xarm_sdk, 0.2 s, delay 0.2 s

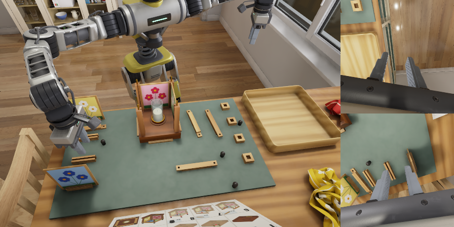R 495 -476 218, 1 3 -100, 85 -52 -1, 30. L 370 329 283, 0 0 -100, -77 64 0, 36. Base. Camera 906 -411 732, -57 33 -75, 51 86 0
right.set_servo_cartesian([494.5, -475.9, 218.2, -179.6, -1.5, 58.7])
right.set_gripper_position(234)
left.set_servo_cartesian([370.1, 329.0, 283.1, 179.9, 0.1, -129.9])
left.set_gripper_position(276)
base.move(0.0, 0.0, 0.0)

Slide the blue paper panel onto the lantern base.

right.set_servo_cartesian([503.7, -550.3, 198.7, -180.1, -0.1, 67.2])
left.set_servo_cartesian([370.2, 329.0, 283.4, 179.9, 0.1, -129.9])
